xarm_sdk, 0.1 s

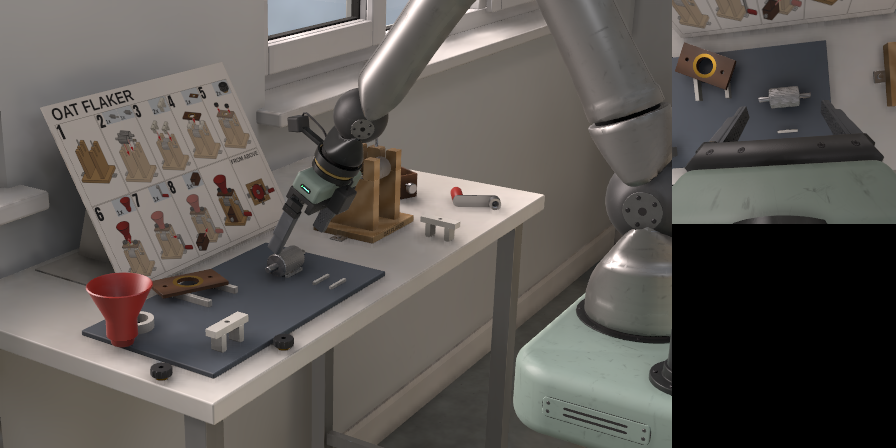R 553 42 77, 47 -1 -88, -1 -100 0, 105. Camera -352 1343 647, 51 -79 -33, -84 -55 1
arm.set_servo_cartesian([552.7, 41.5, 77.2, 179.8, -28.1, -0.6])
arm.set_gripper_position(814)

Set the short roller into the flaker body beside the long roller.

arm.set_servo_cartesian([554.5, 41.3, 73.2, 179.8, -28.1, -0.4])
